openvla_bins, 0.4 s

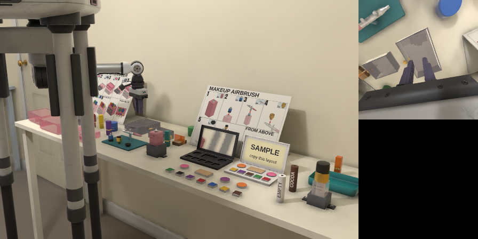R -208 -45 1855, 2 96 28, -60 -21 77, 22. Base. Camera 1364, 1 -96 -27

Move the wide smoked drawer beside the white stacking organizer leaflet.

174 150 134 123 93 123 49 128 128 128
